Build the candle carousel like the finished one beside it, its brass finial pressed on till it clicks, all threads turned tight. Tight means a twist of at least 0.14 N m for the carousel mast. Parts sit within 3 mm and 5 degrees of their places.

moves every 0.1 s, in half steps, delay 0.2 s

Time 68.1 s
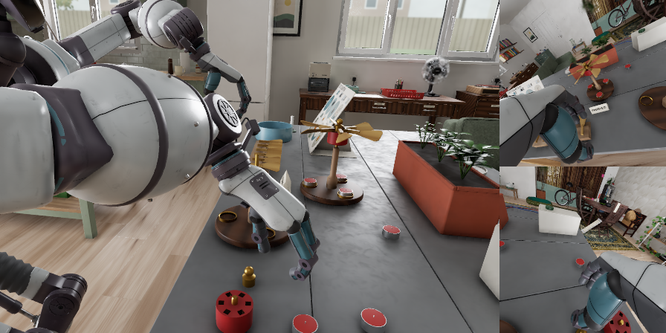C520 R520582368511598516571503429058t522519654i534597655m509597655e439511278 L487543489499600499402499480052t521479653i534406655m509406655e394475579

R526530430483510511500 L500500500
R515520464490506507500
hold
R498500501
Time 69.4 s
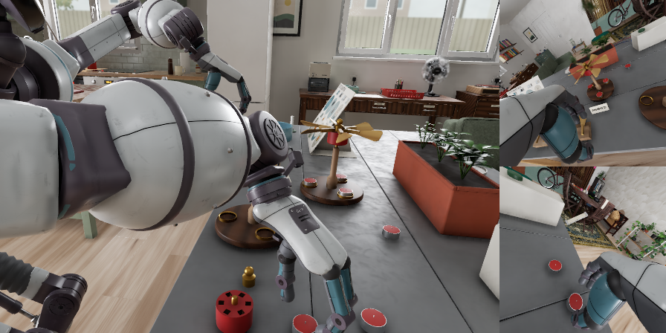C520 R526587347500600500563500422058t522519654i534597655m509597655e439511278 L487543489499600500402499480052t521479653i534406655m509406655e394475579

R500502500t500501500i500498500m500498500
R500518500t500505500i500495500m500495500
R501534502i500495500m500495500e508506505
R501538502t500505500i500494500m500495500e509506506
R501528502t500505500i500494500m500495500e504504502 Le500498500
R500514500i500494500m500495500
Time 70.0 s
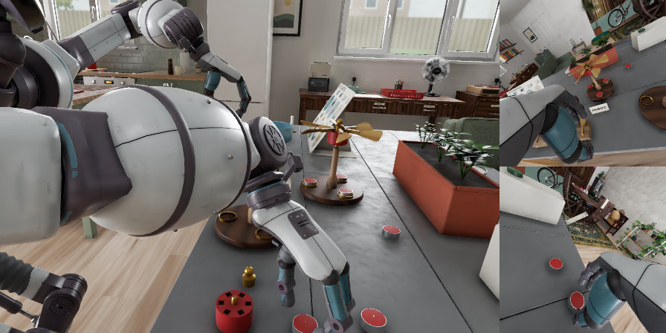C520 R526589347500600500563500422052t522521654i534594655m509594655e440512279 L487543489499600500402499480052t521479653i534406655m509406655e394475579

Rt500505500i500494500m500495500
Rt500505500i500494500m500495500
Rt499505500i500494500m500495500
Rt499505500i500494500m500495500
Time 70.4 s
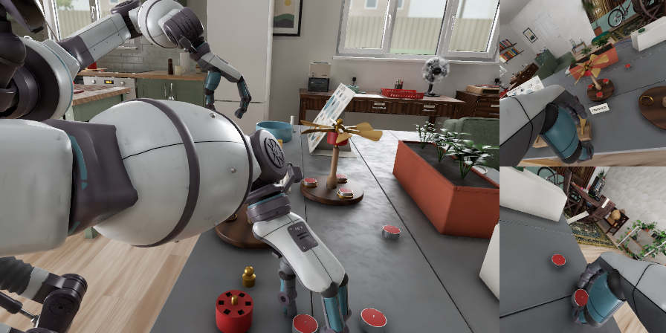C520 R526594347500600500563500422039t522527654i534586655m509587655e440513279 L487543489499600500402499480052t521479653i534406655m509406655e394475579

Rt500501500i500499500m500495500
Rt500500499m500495499
Rt501507499i499496499m500498499
Rt501512497i499493498m500498498
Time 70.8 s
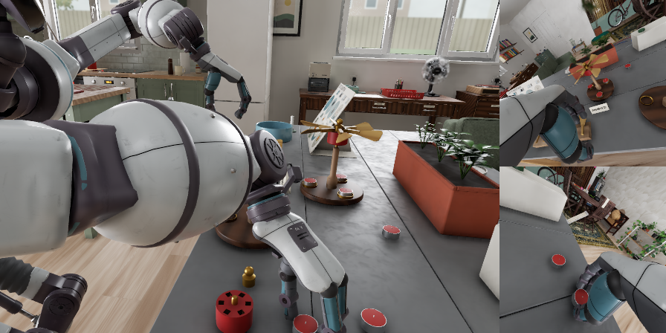C520 R527594347500600500563500422032t521530654i534582655m509582655e440513279 L487543489499600500402499480052t521479653i534406655m509406655e394475579

R499490506500498500500i499494499m500499499
R495468518500492500500m500497499
R491452544500484500500t501510498
R484452582500470500500i499493498e515478516
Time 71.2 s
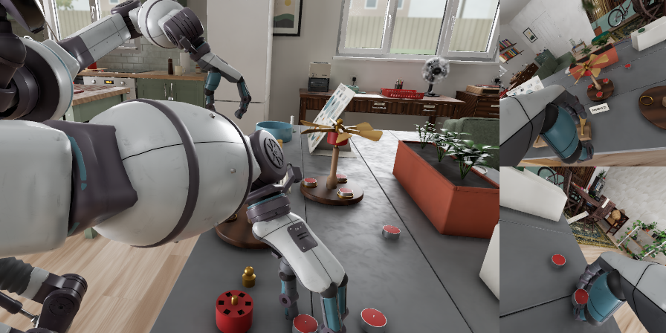C520 R526594347500600500563500423030t521531653i534582655m509582654e440513279 L487543489499600500402499480052t521479653i534406655m509406655e394475579

R477464611500460500500e527474527
R476470621500454500500e532478531
R477478622500454500500t501511498i499493498m500495498e537482538
R477488622501454502500t501512498i499492498e541488540
